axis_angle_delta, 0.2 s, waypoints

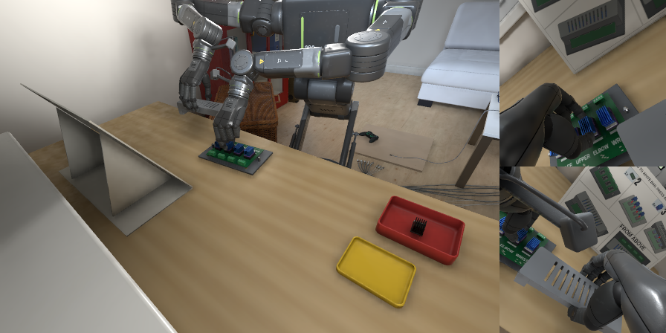R 428 -317 112, 0 0 -100, 99 -14 0, 46, tips 15 17 124, 21 77 125, 4 78 125, -13 78 122, -27 74 110. L 524 -174 44, -1 -1 -100, -99 13 1, 11, tips 15 -28 124, 15 -63 125, 7 -45 62, -10 -43 56, -22 -42 51. Camera 1060 177 430, -70 -38 -60, -41 91 -8

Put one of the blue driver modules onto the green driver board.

right position: 0.0 0.0 0.0; gripper: 3.1; thumb: 0.1 3.7 -1.2; index: -0.1 -2.1 -0.4; middle: 0.1 -1.2 -0.3; ring: 0.0 -0.7 -0.1; little: 0.0 0.0 0.0
left position: 0.0 0.0 -0.9; rotation: 0.76 0.65 0.06 0.3; gripper: 0.0; thumb: 0.2 -2.0 -0.6; index: 0.4 1.9 -0.7; middle: 0.0 0.0 0.0; ring: 0.0 0.0 0.0; little: 0.0 0.0 0.0
